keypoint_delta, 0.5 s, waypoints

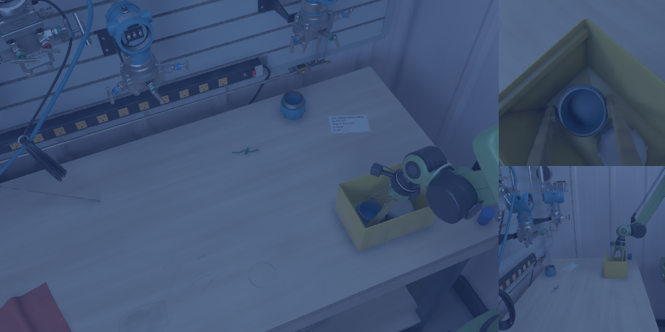R 290 1206 742, -34 94 7, 21 0 98, 81. Camera 1258, -2 80 60, 100 3 0

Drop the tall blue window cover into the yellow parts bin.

R500493500498500492501500507
